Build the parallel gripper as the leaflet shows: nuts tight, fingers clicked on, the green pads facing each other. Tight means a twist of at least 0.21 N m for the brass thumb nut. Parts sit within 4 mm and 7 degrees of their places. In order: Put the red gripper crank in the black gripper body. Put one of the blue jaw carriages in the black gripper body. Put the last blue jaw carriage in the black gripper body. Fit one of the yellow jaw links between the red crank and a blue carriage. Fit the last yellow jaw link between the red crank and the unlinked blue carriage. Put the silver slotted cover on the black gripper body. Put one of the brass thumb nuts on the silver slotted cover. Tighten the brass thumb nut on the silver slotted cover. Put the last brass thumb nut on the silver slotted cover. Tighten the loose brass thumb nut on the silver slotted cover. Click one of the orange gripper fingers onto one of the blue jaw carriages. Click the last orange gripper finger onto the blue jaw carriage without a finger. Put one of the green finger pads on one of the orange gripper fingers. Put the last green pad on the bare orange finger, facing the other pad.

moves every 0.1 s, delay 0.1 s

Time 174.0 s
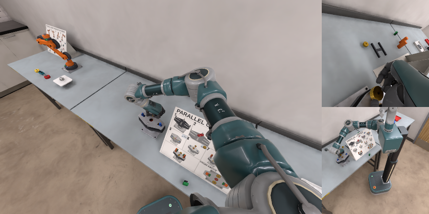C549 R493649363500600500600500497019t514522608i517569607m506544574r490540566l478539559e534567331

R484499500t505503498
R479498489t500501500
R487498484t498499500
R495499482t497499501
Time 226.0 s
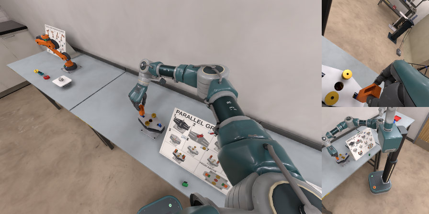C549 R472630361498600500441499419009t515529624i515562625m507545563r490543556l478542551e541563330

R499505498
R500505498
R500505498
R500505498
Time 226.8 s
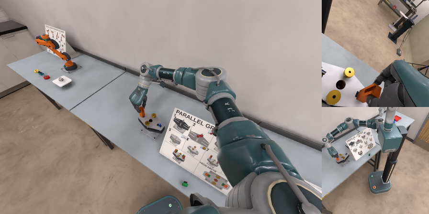C549 R472634362498600500441499419009t515529624i515562625m507545563r490543556l478542551e540566330

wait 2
R500499498
R500496498
R500496499
hold
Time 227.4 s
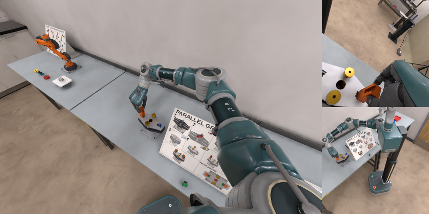C549 R472634361498600500441499419009t515529624i515562625m507545563r490543556l478542551e540565330

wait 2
Rt502517495i503483494
Rt500501500i500499500
Rt500499500i500501500
Rt500499500i500501500
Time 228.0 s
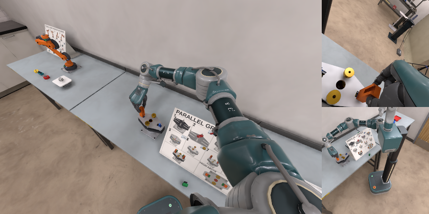C549 R472634361498600500441499419010t515528624i516562626m507545563r490543556l478542551e541565330

Rt500499499i500501499
Rt500498499i500502499
Rt500492500i500509500m500500502r500499502l501498502
Ri500510500m500499507r500498506l500499503
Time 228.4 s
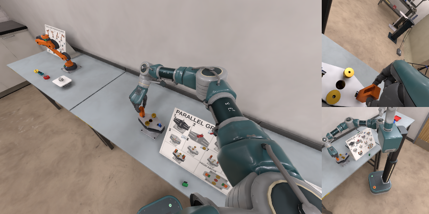C549 R472633362498600500441499419015t515525624i515566625m507545563r490543556l478542551e541565330

Rm500498508r500499505l501498505
Rt500499500m499499507l500499504
Rm499500504r500500502l500500502
Rr500500502l500500502
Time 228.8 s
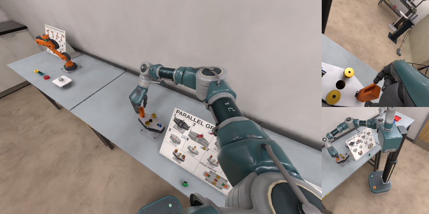C549 R472633362498600500441499419025t515519624i515575625m507543572r490541562l478540556e541565330

Rm500501501r500500502
Rr500500502l501500502
Rm500500501
Rr500499501
R500491498r500499501l500499501
R500478498
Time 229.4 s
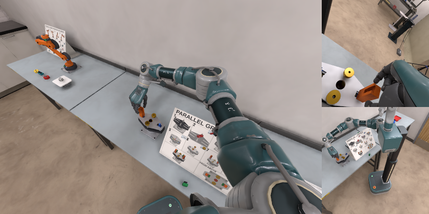C549 R472633362498600500441499419025t515519624i515575625m506543574r490541565l479540559e541565330

R511473500501497500500r500500501
R531480503501491499500
R549492507501486499500e520492498
R559503509500484499500e520496497
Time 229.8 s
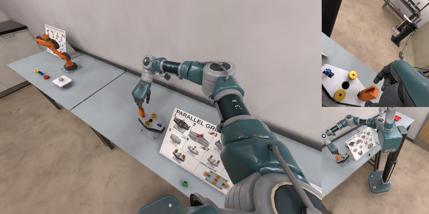C549 R481625363499600501448500415025t515519624i515575625m506543574r490540566l478539560e545561330

R562510509500483499500
R562513507500483499500
R562514505500482499500
R562512503500482499500
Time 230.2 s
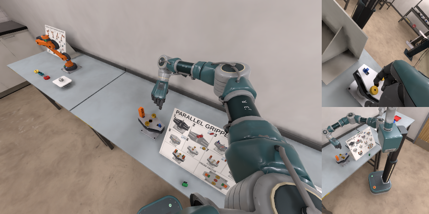C549 R505629366499600500469500405025t515519624i515575625m506543574r490540566l478539560e554560328

R562512498500482499500
R562511493500482499500
R562510488500482499500
R561509484500482499500
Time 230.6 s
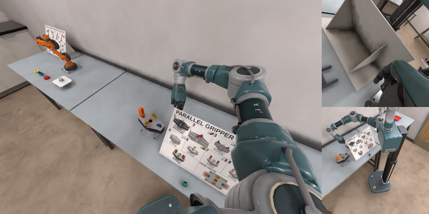C549 R531634365499600500495500400025t515519624i515575625m506543574r490540566l478539560e565561325

R559509480501482499500
R558508475500482500500
R557506472500482500500
R556506470500482499500
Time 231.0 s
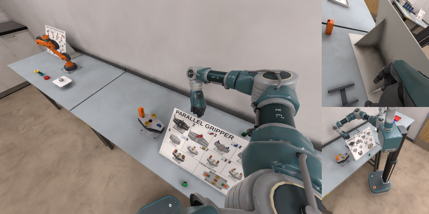C549 R555638356499600500520500402025t515519624i515575625m506543574r490540566l478539560e581560317

R556506470500482499500
R556507470500483499500
R556507470500483499500
R555507470500483499500
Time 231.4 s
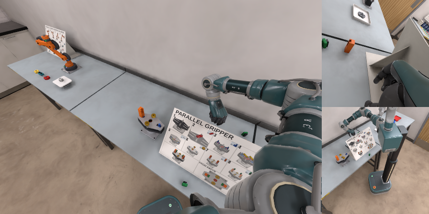C549 R578641344500600500544500410025t515519624i515575625m506543574r490540566l478539560e597559304

R555506470500483499500
R556506470500483499500
R554506471501483500500
R550506473500484500500
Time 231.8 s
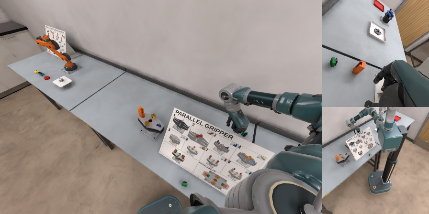C549 R598643333500600500562500421025t515519624i515575625m506543574r490540566l478539560e608557287

R544507476500486499500e514499464
R537509480500488499500e510500471
R526512485501491499500e505500481
R515515491e501500495
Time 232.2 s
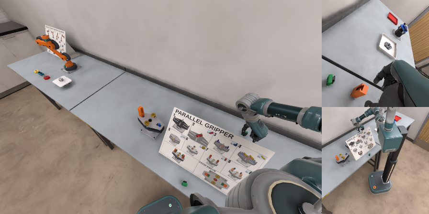C549 R618647323500600500578500437025t515519624i515575625m506543574r490540566l478539560e615556272

R506514496500498500500
hold
R499501499
hold
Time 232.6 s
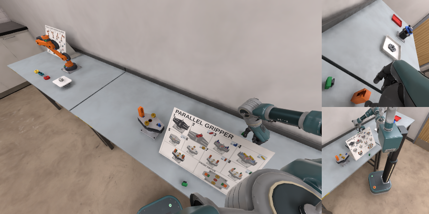C549 R621651321500600500580500439025t515519624i515575625m506543574r490540566l478539560e615556271

hold
R499508498
R499517499
R499521499
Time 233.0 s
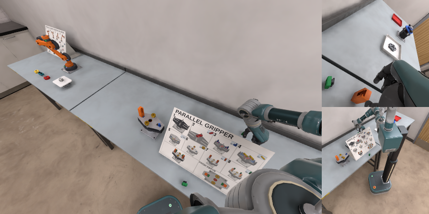C549 R621654321500600500579500439025t515519624i515575625m506543574r490540566l478539560e615556272

R498519500501499500500
R499516498
R499512498
R499506498
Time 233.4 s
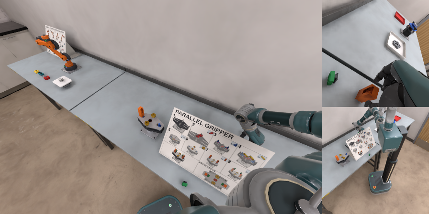C549 R621661321500600500580500440025t515519624i515575625m506543574r490540566l478539560e613557277

R499502499
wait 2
Rt500502500i500498500
Rt500504500i500496500
Rt500504500
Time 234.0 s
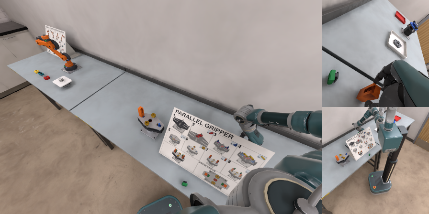C549 R621663321500600500580500440024t515520624i515575625m506543574r490540566l478539560e613557278

Rt500503500i500496500
Rt500503500i500496500
Ri499496500
Rt499503500i499496500
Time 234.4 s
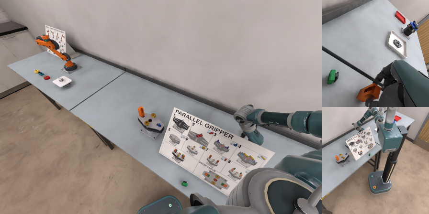C549 R621662321500600501580500440017t515525624i516569625m506543574r490540566l478539560e613557278

Rt500503500i500496500
Rt500503500i500495500
Rt500503500i500495500
Rt500501500i500495500
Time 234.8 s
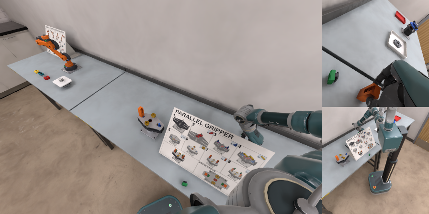C549 R621662321500600501580500440011t515528624i515565626m506543574r490540566l478539560e613557278

Rt501511497i502489496m500500499r500500499l501500499
Rt502523492i504478491m500500497r500500497l501500497
Rt504533486i506470485
Rm500500497r500500497l501500497
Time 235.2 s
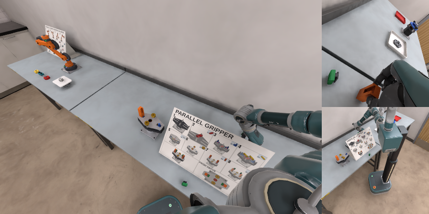C549 R621662321500600501580500440009t515529624i516562625m506543572r490540564l479539558e613557278

Ri506470486m500500497r500500497l501501497
Rm500500497
Rt503531487m500500497r500500497l500500498
Rm500500497l500500498
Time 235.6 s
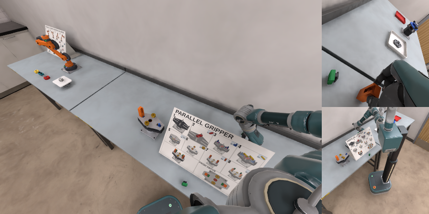C549 R621663321500600501580500440008t515530624i515562625m506544569r490540561l479540555e613557278

R499497499m500500497r500501497l500500498
R499484499
R496470500500499500500m500500497r500501498l500501499
R485459505500494500500
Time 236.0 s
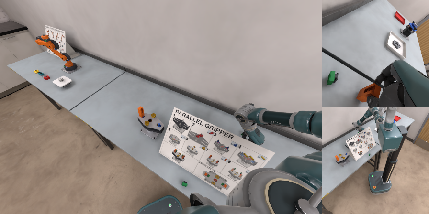C549 R621660321500600500580500440008t515530624i515562625m506544566r490541558l479540552e613557277

R470456512500489500500
R456462519500483499500m500501499r500501499l500501499
R447472523500480499500
R441482525500478500500
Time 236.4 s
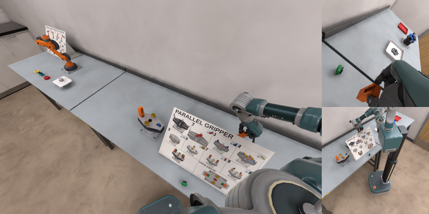C549 R608643327500600501589500455008t515530624i515562625m506544563r490542557l478541551e615556273

R439487526500477500500
R439489526500477500500
R440490525500477500500
R440490524500477500500
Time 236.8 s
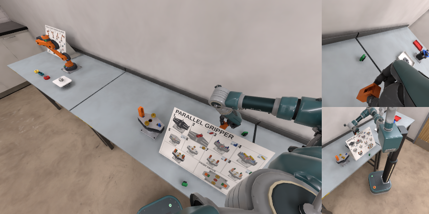C549 R584638338501600500599500485008t515530624i515562625m506545563r490542556l478541551e610557285

R440490524500477500500e475501537
R440490525500477500500e472498537
R440489526500477500500
R440490525500477501500
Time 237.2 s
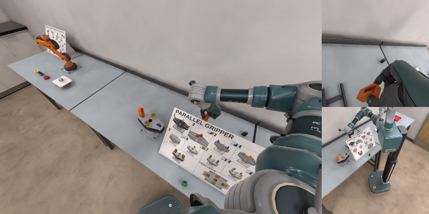C549 R560634350501600500598499518008t515530624i515562625m506545563r490542556l478541551e599557301

R440490524500477501500
R441489523501477500500
R439488521501477500500
R438488517501479501500
